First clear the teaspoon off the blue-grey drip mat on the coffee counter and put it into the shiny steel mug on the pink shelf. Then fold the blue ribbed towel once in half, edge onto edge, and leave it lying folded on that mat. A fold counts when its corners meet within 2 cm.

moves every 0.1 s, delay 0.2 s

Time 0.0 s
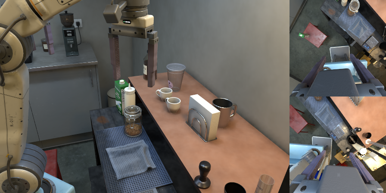C528 R492560373500600500589500455080e431534361 L407568451500600500589500455080e354536412

hold
R499508504500498500500
R498521510500496500500
R496538518500493500500
R495551525500491500500
R494560529500489500500
R494563531500489500500
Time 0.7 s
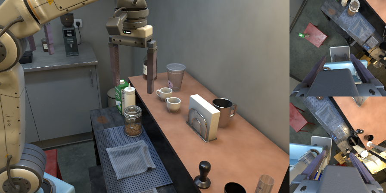C528 R491570378500600500592500461080e426534360 L408568451500600500589500455080e354536412

R494564531500489500500
R494564531501489500500
R494564530501489500500
R494564530501489500500
R494564530500489500500
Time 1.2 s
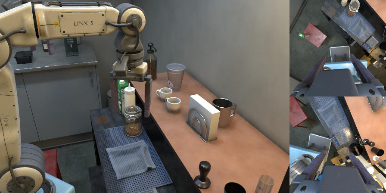C528 R489597391500600500597500476080e423534360 L408568451500600500589500455080e354536412

R494564531500489500500
R494564531501489500500
R494563531501490499500
R494563531501490499500
R494563532500490500500
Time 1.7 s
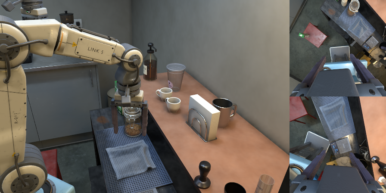C528 R487624403500600500600500492080e430535365 L408568451500600500589500455080e354536412

R493563533500490500500
R493561535501490500500
R492559538501489500500
R492556542501489500500
R491554546501488500500
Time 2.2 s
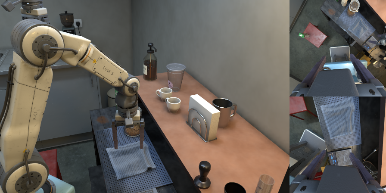C528 R484650418500600500600500506080e443540380 L407568451500600500589500455080e354536412

R491550549501488500500
R490548552501488500500
R490545553500488500500
R491540548500490499500
R493532539501492499500
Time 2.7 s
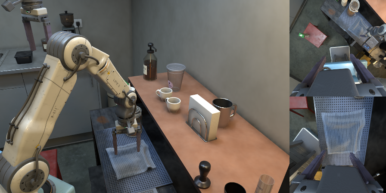C528 R480672438499600499597501524080e451552400 L408568451500600500589500455080e354536412

R495521526501495500500
R497511514
hold
hold
hold
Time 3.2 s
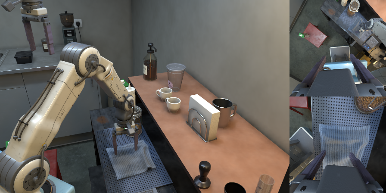C528 R478681449500600500595500531080e453560410 L408568451500600500589500455080e354536412

R500501500
R501508500
R501517500
R501523499
R501525499
R500521500
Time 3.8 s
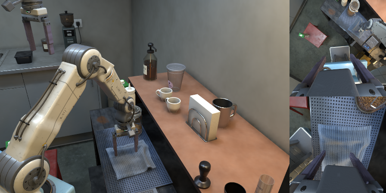C528 R478685449500600500595500531080e454563412 L408568451500600500589500455080e354536412

R499517502
R496510509500499500500
R492505518500498500500
R488502526
R486502530500498500500
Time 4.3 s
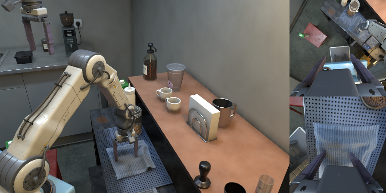C528 R477691451500600500595500532080e455567415 L408567450500600500589500455080e354536412

R485502531501498500500
R485502532501497500500
R485502532
R485502531
R486502530501499500500
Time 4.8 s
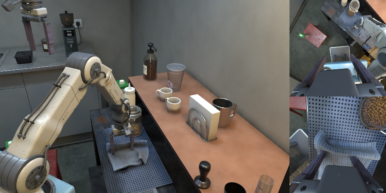C528 R472691463500600499594500535080e451571421 L407568450500600500589500455080e354536412

R487500527501499500500
R491490519
R496477509
R503463496
R509456485
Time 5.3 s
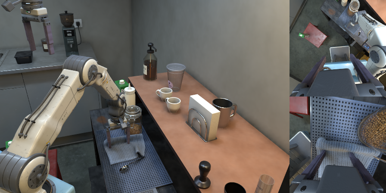C528 R467689472500600500593500536080e447573424 L407568451500600500589500455080e354536412

R517459472500499500500
R523466462
R528472455
R528476455
R524480461
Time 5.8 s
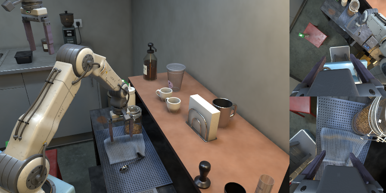C528 R473674463500600500593499537080e447563415 L408568451500600500589500455080e354536412

R518485470499501500500
R511491482
hold
hold
hold
